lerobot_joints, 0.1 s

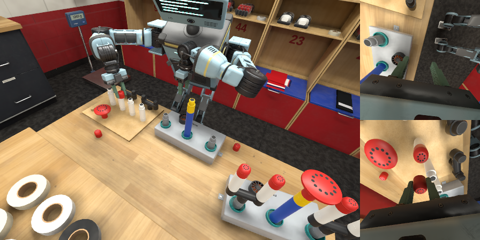R joints 125 57 -86 111 -83 79 -14, 512 -229 159, 11 26 -96, -93 36 0, 32. L joints 129 24 -79 127 102 -98 8, 351 60 197, 0 0 -100, -99 11 0, 57. Torso joints 307. Base. Camera 1063 332 705, -67 -26 -70, -42 90 7
{"right_j1.pos": 125.4, "right_j2.pos": 56.8, "right_j3.pos": -85.6, "right_j4.pos": 111.0, "right_j5.pos": -83.1, "right_j6.pos": 79.3, "right_j7.pos": -14.5, "right_grip.pos": 29, "left_j1.pos": 129.1, "left_j2.pos": 24.2, "left_j3.pos": -78.8, "left_j4.pos": 126.6, "left_j5.pos": 102.1, "left_j6.pos": -97.7, "left_j7.pos": 7.5, "left_grip.pos": 52, "t1.pos": 306.9, "forward.pos": 0.0, "left.pos": 0.0, "turn_left.pos": 0.0}

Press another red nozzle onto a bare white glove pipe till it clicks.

{"right_j1.pos": 125.4, "right_j2.pos": 56.8, "right_j3.pos": -85.6, "right_j4.pos": 110.9, "right_j5.pos": -83.1, "right_j6.pos": 79.3, "right_j7.pos": -14.5, "right_grip.pos": 0, "left_j1.pos": 129.2, "left_j2.pos": 24.2, "left_j3.pos": -78.8, "left_j4.pos": 126.6, "left_j5.pos": 102.1, "left_j6.pos": -97.7, "left_j7.pos": 7.5, "left_grip.pos": 52, "t1.pos": 306.9, "forward.pos": 0.2, "left.pos": 0.2, "turn_left.pos": 0.0}
